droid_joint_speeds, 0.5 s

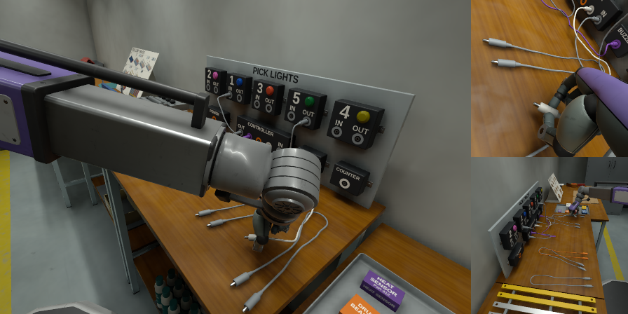R joints 50 80 174 31 -84 -89, 513 -418 20, -14 0 -99, 80 59 -11, 0, tips 17 37 105, 19 57 102, 7 32 69, -8 28 63, -17 31 55. Torso joints 693. Base. Camera 232 -633 390, 61 65 -46, 75 -66 6

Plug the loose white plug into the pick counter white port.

[-0.06, 0.00, -0.023, 0.07, 0.55, 1.02, 1.00, 0.001, 0.012, -0.012, 0.001, -0.007, -0.011, 0.000, 0.000, 0.000, -0.001, 0.002, 0.002, 0.000, 0.000, 0.000, 0.000, 0.000, 0.000, 0.000]
